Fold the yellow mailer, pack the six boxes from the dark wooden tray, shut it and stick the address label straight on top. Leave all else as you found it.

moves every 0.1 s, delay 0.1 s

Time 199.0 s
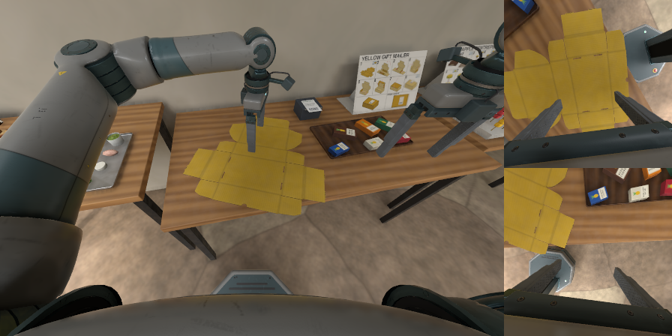C552 R602578329500600500600500498128e649493260 L504597367500600500476500403128e422533341 E500551

R482502513500535500500
R479502515500539500500
R479503515500540500500
R479503516501540500500
R479503516501540500500
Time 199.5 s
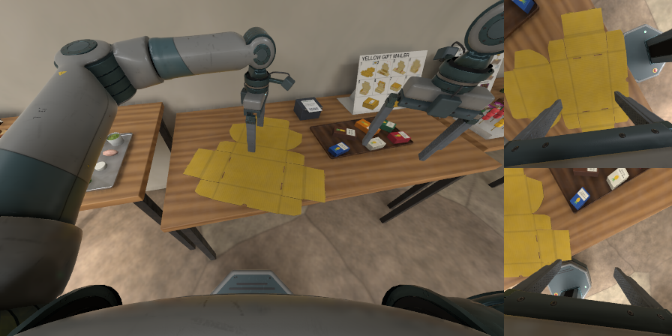C552 R596580334500600499589500454128e642485266 L504597367500600500476500403128e422533341 E500551

R479502516501540500500e477486525
R479503515500540500500e484497526
R479503515500541500500e490504526
R479504515500541500500e493509527
R479505515501540500497e494510527
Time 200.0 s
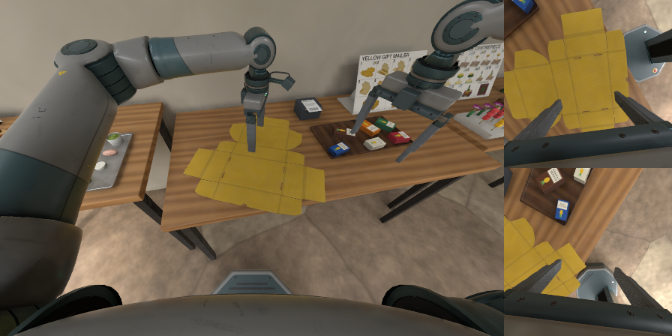C552 R587581341501600499546499411128e633480278 L504597367500600500476500403128e423533341 E500551

R479506515501540500500e496514527
R479506515501540500500e494513526
R479507516501541501500e493514527
R479507516501541501496e494515527
R479508516500540501500e494517527
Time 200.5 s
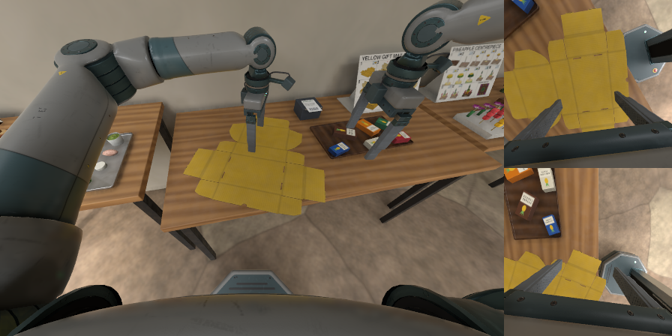C552 R580584347500600500497500400121e631484286 L504597366500600500476500403128e423533341 E500551

R479509515500540500500e492515527
R479510515500540500500e490515527
R479510515500541500495e488512526
R479510515501541500500e485508525
R479511515501540500497e486510525
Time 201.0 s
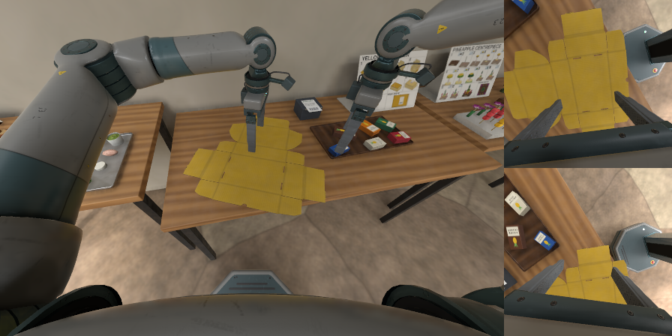C552 R572588354500600499444499417116e628489296 L504597366500600500476500403128e423533341 E500551

R479511515501540501500e484508523
R479512516500540501497e483509524
R479512516500541501500e481508523
R479511516500541500497e484513524
R479511515500540500500e483511523
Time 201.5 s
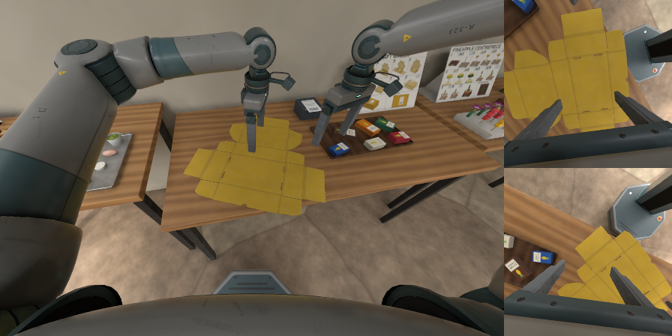C552 R565593360499600499409499459107e622492304 L504597366500600500476500403128e423533341 E500551

R480511514501538500500e484512521
R485508510501528500500e488509516
hold
hold
hold
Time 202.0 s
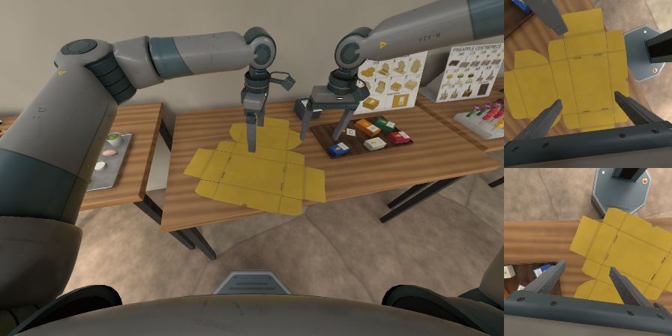C552 R559597365499600500400499498107e617495311 L504597366500600500476500403128e423533341 E500551

hold
hold
hold
hold
R499498498
R498498498
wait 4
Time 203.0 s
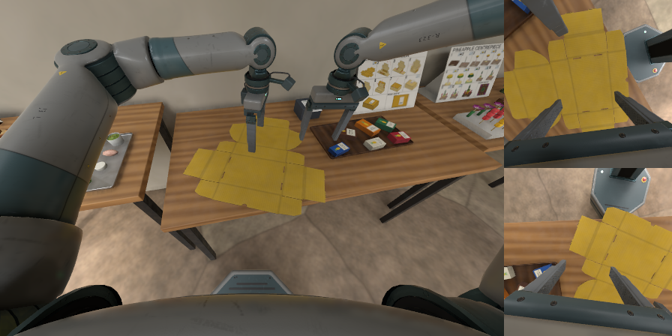C552 R558597365499600500400499499107e617495311 L504597366500600500476500403128e423533341 E500551

R499501499 L499501499
R499507499e499511502 L499508499e502511501
R500517499e499520502 L499517499e502520501
R500526499e499528502 L499526499e502528501
R500530499e499531503 L500530499e502531501
R499529499e499530503 L500529499e502530501
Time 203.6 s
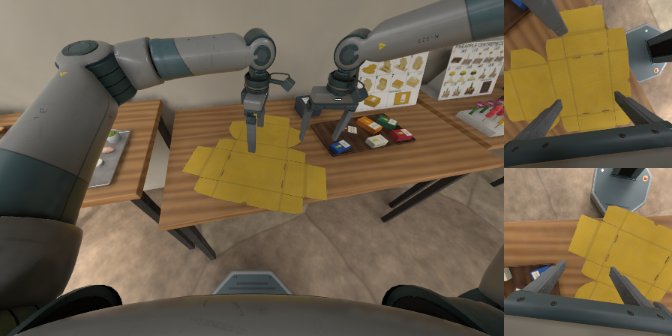C552 R559597365499600500400499499107e616494311 L504597366500600500476500403128e423532341 E500551

R499523498e499527501 L499523499e502526500
Re499519501 L499514499e502518500
hold
hold
R499500499
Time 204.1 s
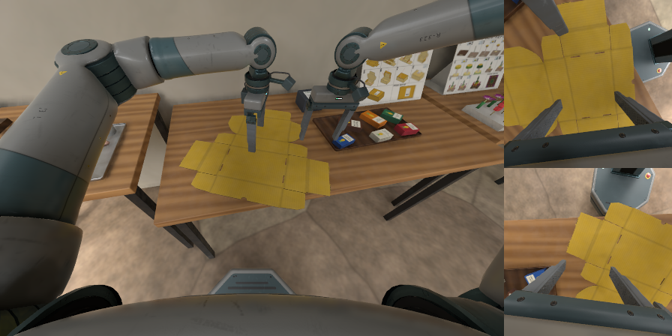C552 R559596365499600500400499499107e617495311 L504597366500600500476500403128e423533341 E500551

hold
hold
hold
L499520498500499500493
L499540498500499500486
L498558498
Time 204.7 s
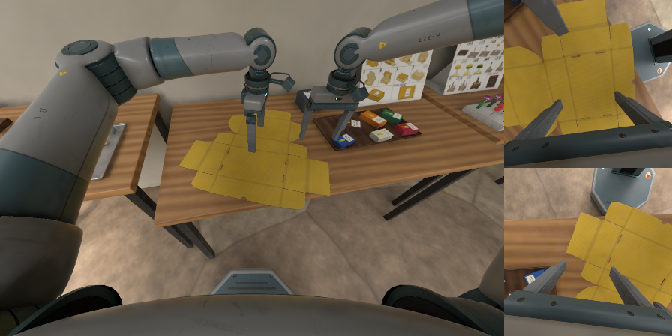C552 R559597365499600500400499499107e617495311 L504598366500600500477500403126e423533341 E500551

L498564498500500500496
L498565498500500500500e500537501
L498563498
L499551498
L499538498
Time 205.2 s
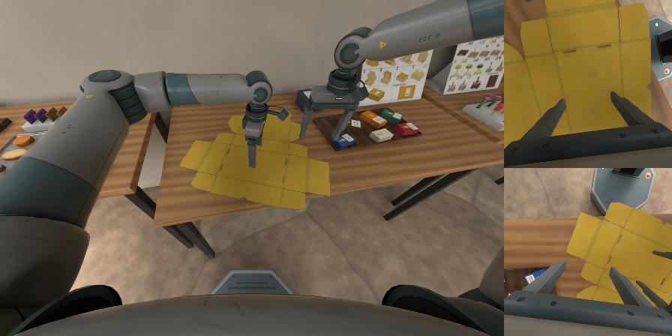C552 R559596365499600500400499499107e617495311 L504622366500600500477500403110e423547342 E500551

L499522499
L498511499500499500500
R499502500 L495509500500496500500
R500506501 L491509501500493500500
R500508501 L487509502500490500500
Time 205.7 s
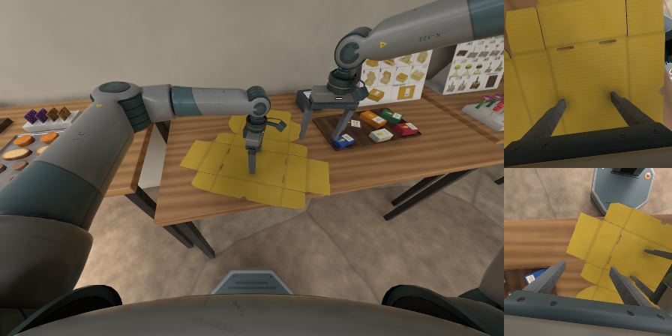C552 R558596365499600500400499499107e617495312 L504630367500600500477500403110e423552342 E500551

R500508500 L483509503500489501500
R499508500 L481509503500488501500
R499508500 L482509503500488500500
R500509500 L483509503500487500500
R500509500 L483509503500488500500
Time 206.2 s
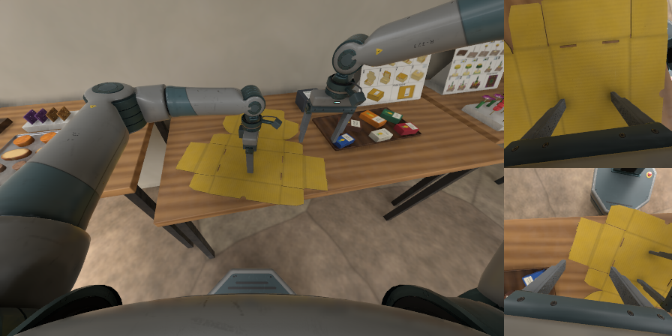C552 R559600365499600500400499499107e616497313 L500630368500600500489500401110e419552342 E500551

R500509500500501501500 L486509502500491501500
R499508501 L490507500
L494497499500496501500
R500503500500500500500 L495487499
L496478499
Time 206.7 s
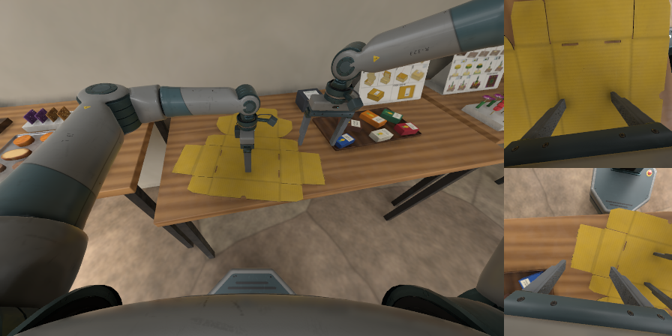C552 R559603365498600500400498500107e616498314 L496630369500600500499500400110e416553341 E500551

L498471497502499500460
L495471487510500500460e486479497
L490474476519500500460e477475494
R499499499 L486477468526500500460e476477493
Re498503503 L485478464529500500460e479479493
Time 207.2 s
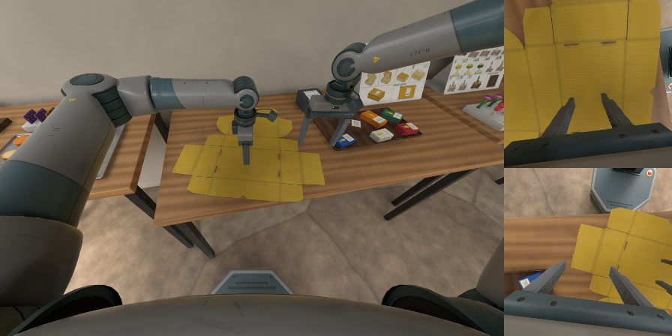C552 R559604365498600500400498500107e617498313 L494621366499600509501509400065e412546339 E500551

L485478462530500500465
L486479463529500500500
L490483473521500500500
L494490484512500499500
hold
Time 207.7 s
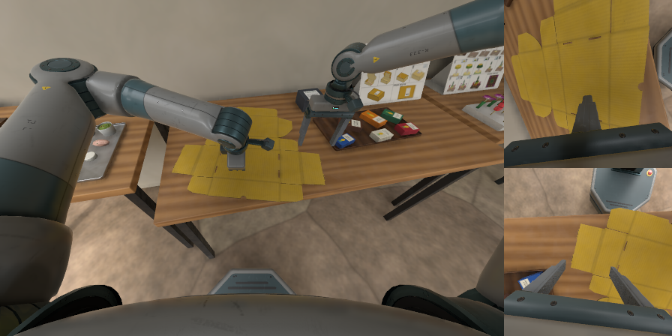C552 R559604365498600500400498500107e617498313 L489612352499588548501548412000e408539338 E500551

hold
hold
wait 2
R500498499
R502498498500501500500
R504497498500502500500
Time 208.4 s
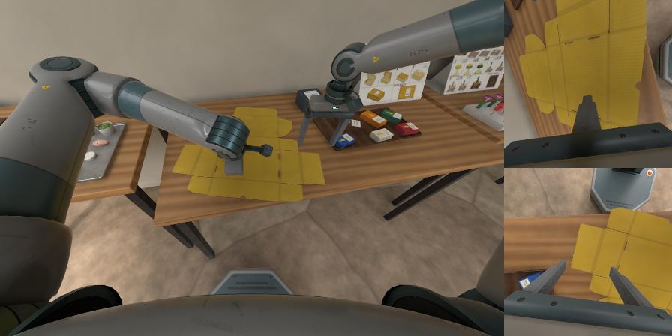C552 R559604365498600500400498500107e617498313 L488612351500587550501550413000e408539338 E500551

R507496497499504500500
R511495496499505501500e505497495
R514494495499506501500e507495492
R517493493499507502500e509494489
R520492492499509502500e511493486
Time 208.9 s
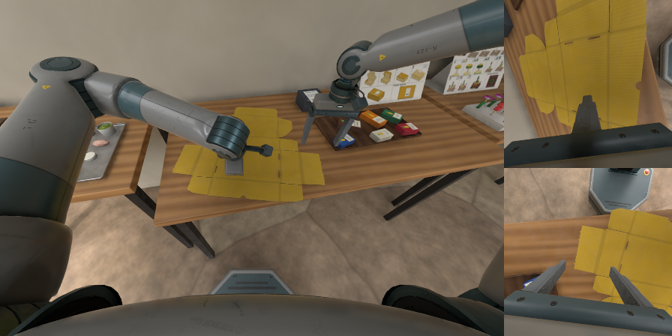C552 R562603364498600499400498505107e619497311 L488612351500587550501550413000e408539338 E500551

R522491491499511502500e513493484
R524490490499512503500e515493482
R526490488498513504500e517493479
R527489487498515505500e518492476
R528489485498516505500e519493474
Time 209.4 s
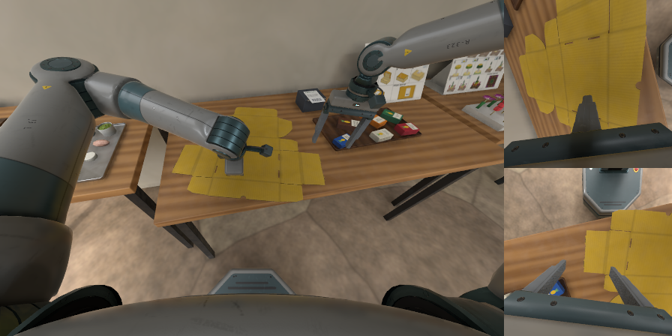C552 R571599361494600498402494519107e625494304 L488612351500587550501550413000e408539338 E500551

R528488483498517506500e521494471
R528488481498518507500e522495469
R527489480497519509500e523496467
R526489479497521510500e524498465
R524490478497522511500e524501463
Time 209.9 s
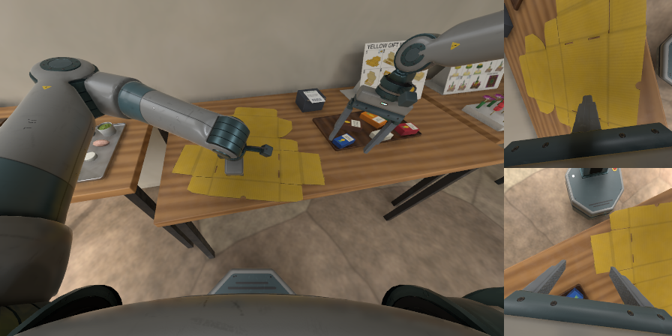C552 R583595355484599498410486542107e634491291 L488612351500587550501550413000e408539338 E500551

R522490478497522512500e525504461
R520491477496523514500e525507460
R517492477496523515500e526510459
R514494477496523517500e526513459
R510495477495523518500e525516459
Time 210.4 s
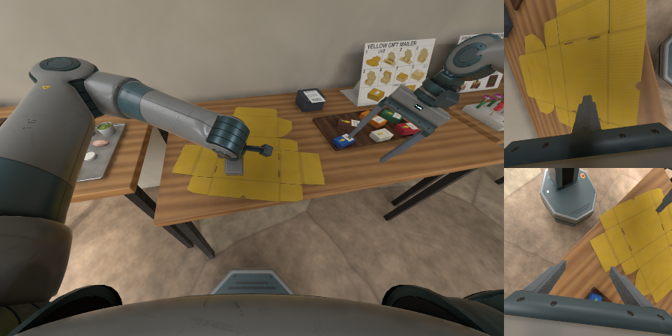C552 R592592346464593502434473570107e647493270 L488612351500587550501550413000e408539338 E500551

R505495478495523520500e525521459
R501496480494523521500e525526460
R498496482494523523500e524530462
R495498484494521523500e523534464
R492498485494519524500e521537467
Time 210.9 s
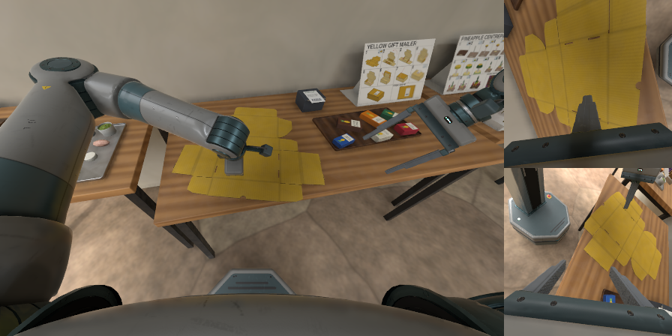C552 R594590339444582511465465587107e655501256 L488612351500587550501550413000e407539338 E500551

R490500486494517523500e519541470
R488501487494513521500e518544474
R487503488495509519500e516547479
R486505488497504516500e514549485
R485507488499500513500e512551489
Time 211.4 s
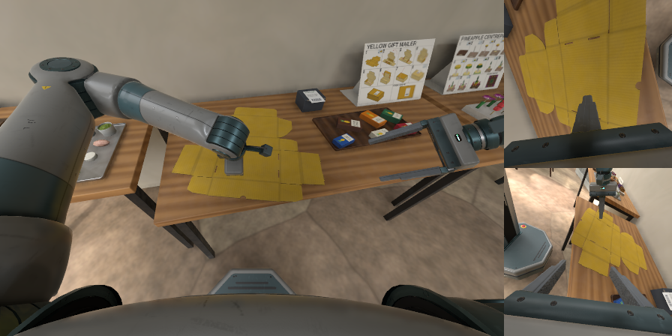C552 R591591334425563520497466594107e662517244 L488612351500587550501550413000e407539338 E500551

R484510487500496510500e510552494
R483513488502492507500e509553497
R483516488503489504500e506552505
R482517490505487501500e505551509
R480519491506486499500
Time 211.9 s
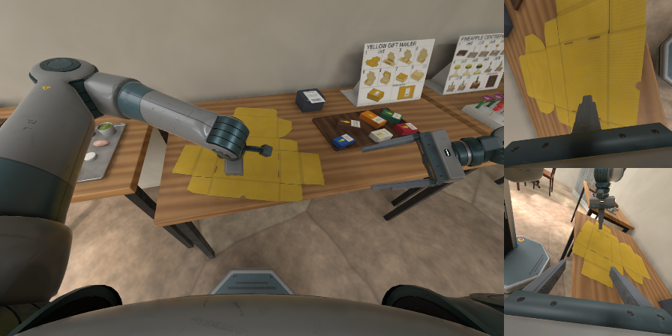C552 R585595329416551516497466594107e666536241 L488612351500587550501550413000e407539338 E500551

R478519493506484498500
R477519494506483497500e498545524
R477519497506483496500e495541530
R476518499507483495500e493535533
R475518501507482494500e491532538
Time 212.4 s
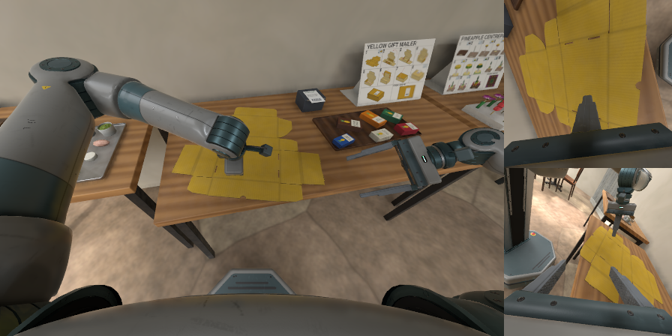C552 R578603327415552502477459588107e666553247 L488612351500587550501550413000e407539338 E500551

R475516503508482493500e490527539
R476515505508482491500e488523542
R477513506508482490500e487518543
R479512508508483489500e485514545
R480510510508483489500e484509546
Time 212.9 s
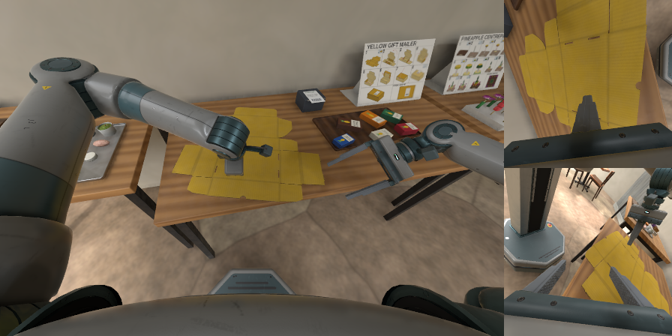C552 R568610328422561487452454575107e662564262 L488612351499587550501550413000e407539338 E500551

R482508512509484488500e483505545
R484506513509484487500e482501545
R486505514509485487500e482497543
R487503515509485486500e481494543
R489501517510486486500e480490542
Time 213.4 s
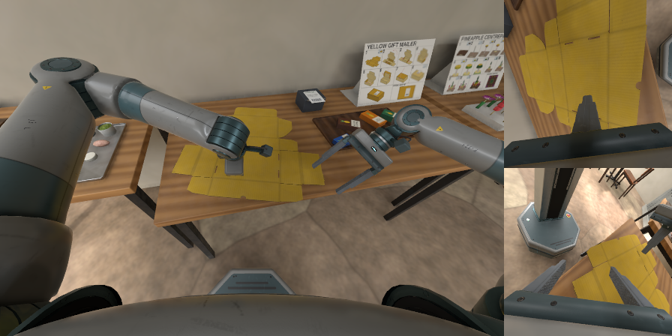C552 R562614333436574479430456556107e656566280 L488612351499587550501550413000e408539338 E500551

R491499518510487485500e480487540
R493498519510488485500e480484538
R495496519509488485500e480483536
R497494520509489486500e480482533
R498492520509490486500e481481530
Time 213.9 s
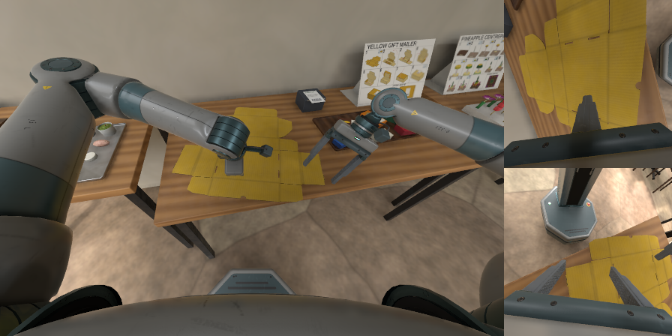C552 R558614341458589480412467535107e647559297 L488612351499587550501550413000e408539338 E500551

R499491520509491486500e480479529
R500490519509492486500e483478525
R500489519509493487500e484478522
R501489518509494488500e484478520
R501488517508494489500
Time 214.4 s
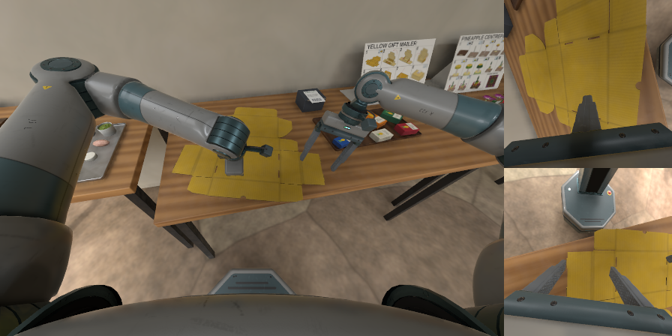C552 R558611348476596486405479522107e642552306 L488612351499587550501550413000e408539338 E500551

R502488515507495489500
R502488514507496490500e485482515
R502489513506496491500
R501489511505497492500
R501490509505497493500
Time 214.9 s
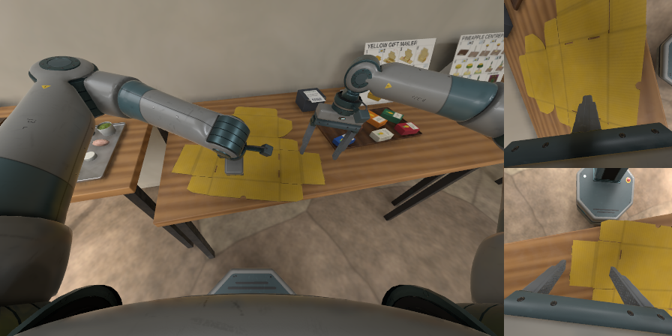C552 R559606355490599495401491513107e636544311 L488612351499587550501550413000e408538338 E500551

R501491507504498495500
R501493506503498496500e493490506
R501495504502499497500
R500496502
hold
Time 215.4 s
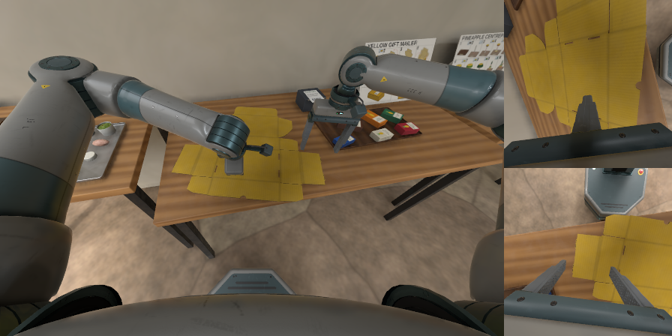C552 R560604358498600499401498510107e634540314 L488612351500587550501550413000e408539338 E500551

R499498500501500499500
hold
hold
hold
R500518499 L499508500508503500500
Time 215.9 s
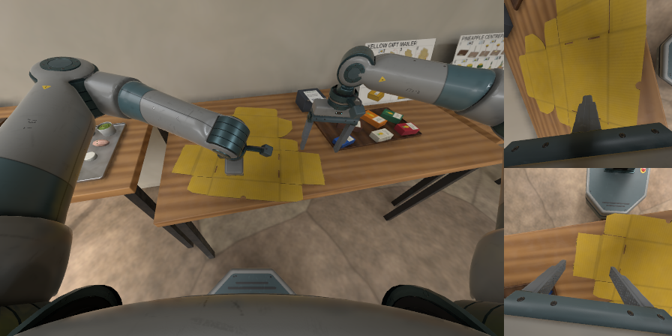C552 R560604359499600500401499510107e633540314 L488612351500587550501550413000e408539338 E500551

R500534499 L499516501516505500500
R500535499 L499524501523507500500
L500527500524508499500
L500530499519506498500
R499502499 L500533498513504499500
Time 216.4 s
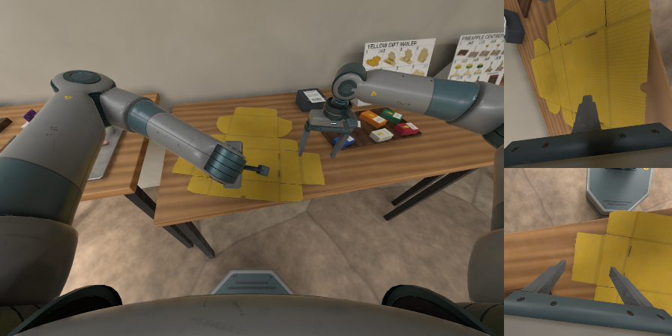C552 R560613359499600500400499510107e633545314 L488619352503575566496566425000e410547339 E500551

L500531498507502499500
L500526498e503521499
L500517499
L499510499
hold
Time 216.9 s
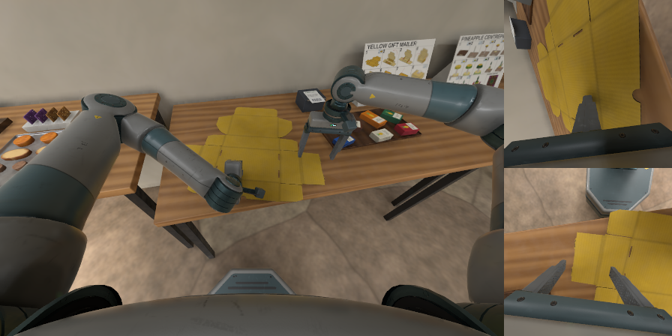C552 R560614359499600500400499510107e633545315 L488629352507566575494575434000e413559340 E500551

hold
hold
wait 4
R500499501
hold
hold
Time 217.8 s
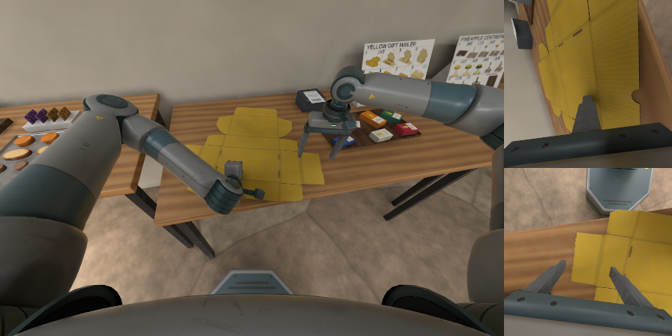C552 R560614359499600500400499510107e633545315 L488629352507565576494576435000e413559340 E500551

hold
R499516500500499500500
R499532500
R499544499
R500544499
R500538499
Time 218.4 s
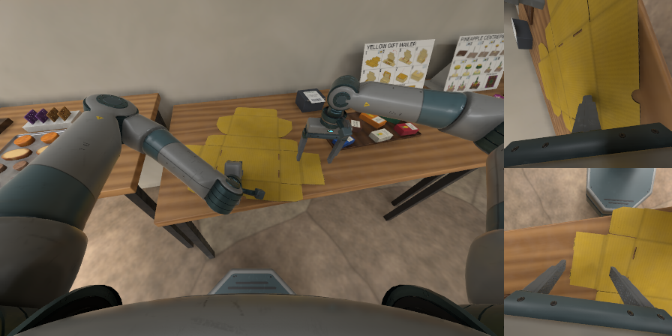C552 R560623359499600500400499509107e633551315 L488629352507565575494576435000e413559340 E500551

R501529500
R500518500
R500510500500500500496
R498509500
R496509500
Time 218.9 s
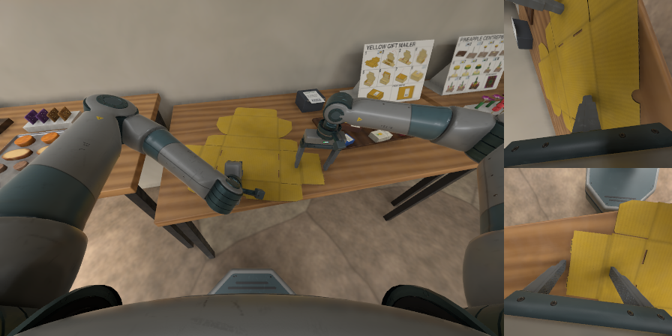C552 R560631360498600501400498509106e633555315 L488629353507565576494576435000e413559340 E500551

R497509500500500499496
hold
R499509500500501499496
hold
R500509499500501499496
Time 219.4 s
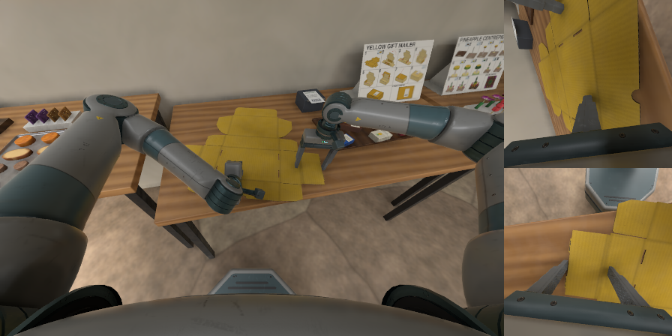C552 R560631360498600501400498509098e633555316 L488629353507565576494576435000e413559340 E500551

R500509499499501497500
R500506499499500492496e487496512
R499503499498500486500
R499500499498500480500
R498498500498500477500
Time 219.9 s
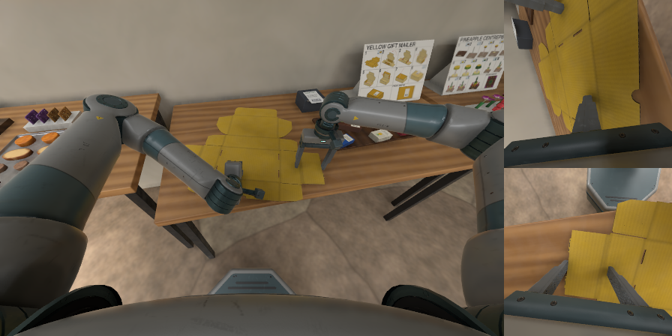C552 R559630360504600500400504509095e628552320 L488629353507565576494576435000e413559340 E500551

R497497500498500476500
R496497500498500476500
R495497500498500477496e449485532
R494497500498500477500e446478530 Le498503499
R493498500498500477500e443473528
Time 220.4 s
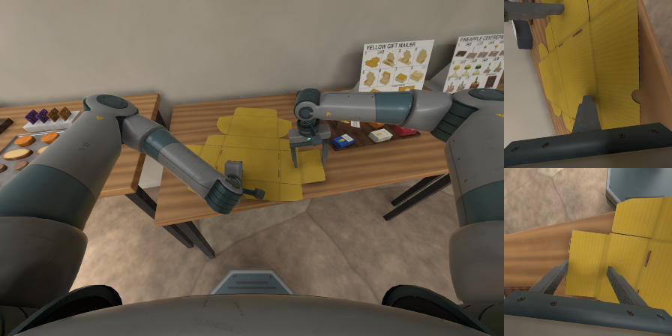C552 R558626360530595497405530508094e615548329 L488629353507565576494576435000e413559340 E500551

R493498500498500477496e439476526
R492499500498500478500e437476523
R491500500498500478496e435479520
R491501500499500479500e434482517
R491502500499500479496e434488514
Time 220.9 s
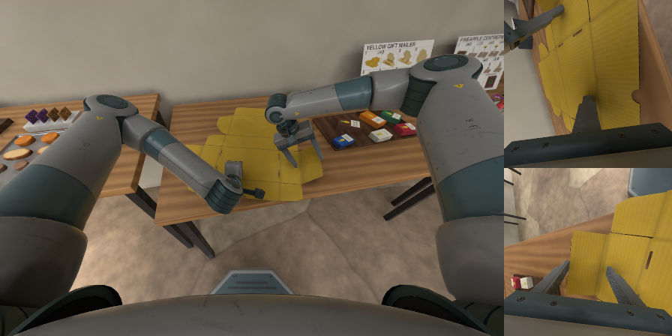C552 R556623361557582494418557507089e592537339 L488629353507565576495576435000e413559340 E500551

R491502500499500479500e436495511
R490500500499500481496e440499508
R486484502e451481502
R484468505501499497497e468463496
R484463512503499507500
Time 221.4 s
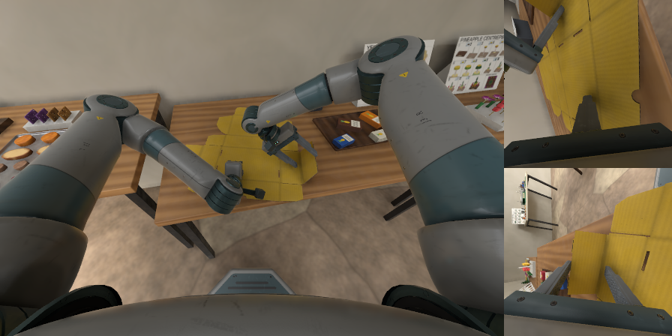C552 R553620361578562492438578506081e568532343 L489629352507565576495576435000e413559340 E500551

R489469519505498515508
R495481525506498520500
R498489529507498523513
R499492530507498524500
R498493530508498524506
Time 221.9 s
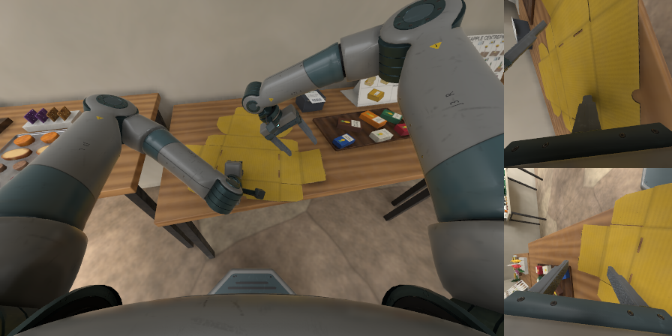C552 R549610368566576498425565508095e573519339 L489629352507565575495576435000e413559340 E500551

R498494529508497523500
R498494530508497523507
R498494530508497523500
R498494532508497524506
R497496534508497524500
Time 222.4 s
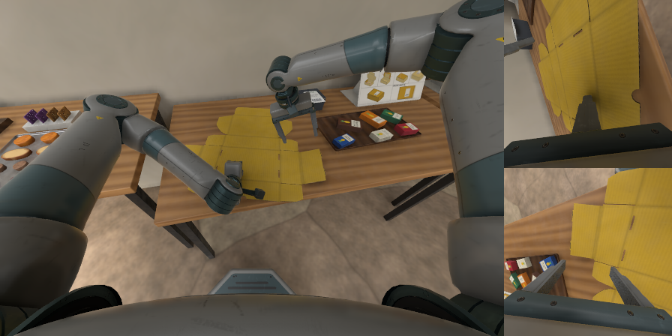C552 R548607380538592509408537511108e592517335 L489629352507565575495576435000e413559340 E500551

R497498539509497523505
R494504547510498521500e527519493
R493508551510498518500e516521498
R493508540508499513500
R496505523505499507500
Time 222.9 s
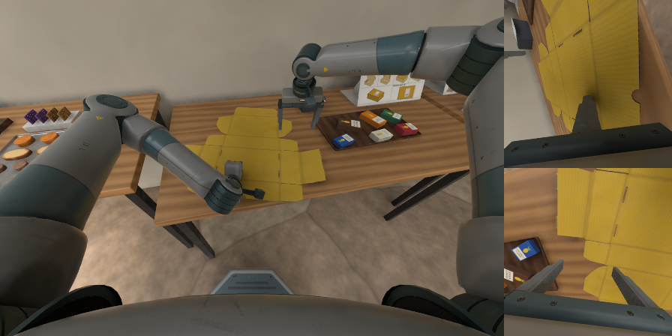C552 R546608398506597522401504510119e606524331 L488629352507565575494576435000e413559340 E500551

hold
hold
hold
hold
hold
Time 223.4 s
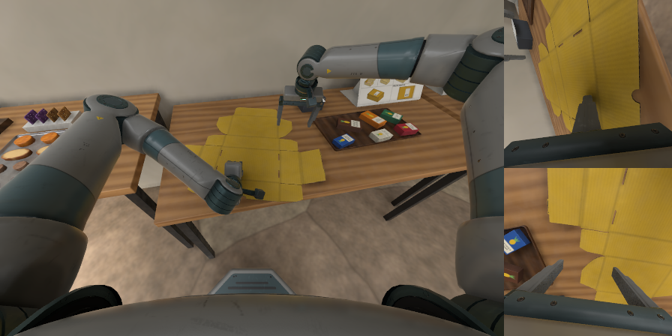C552 R545609402502597525400500509119e607525331 L488629352507565575494576435000e413559340 E500551

hold
R499501500
hold
R499501500
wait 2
R495510519503500500500
R490519539506500500500
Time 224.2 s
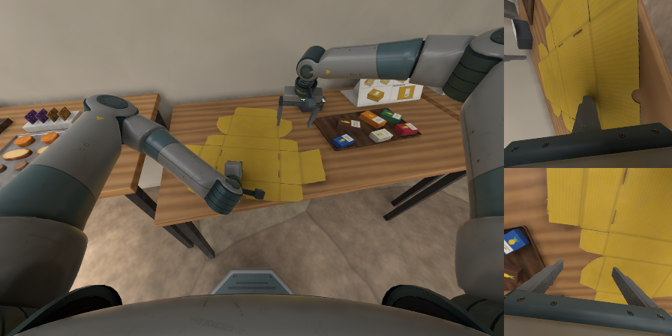C552 R545609402502597525400500509119e606525331 L488629352507565575494576435000e413559340 E500551

R486527555508500500500
R484531559509500500500
R486537554509500500500
R488542545508500500500
R493541530
